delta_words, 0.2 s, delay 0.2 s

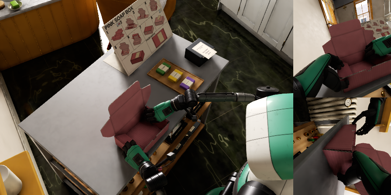R 11 1130 729, -58 67 46, -65 -3 -76, 19, tips 15 32 123, 20 66 125, 4 65 124, -13 63 122, -27 65 110. L -45 1089 530, -3 82 58, 71 42 -56, 44, tips 15 -16 124, 21 -76 125, 4 -74 125, -13 -81 122, -28 -80 109. Base. Camera 1904, -1 81 59, 100 1 0

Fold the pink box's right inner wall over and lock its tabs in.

R right 1 away 4 tipnear 3 tipleft 2 close 19t503521493i500486496m500493498r500498500l500498500 L right 1 down 19 away 2 tipnear 2 cw 1 tipright 3 open 1t500499501i500500500m499495501r500517499l500500500 B500500500
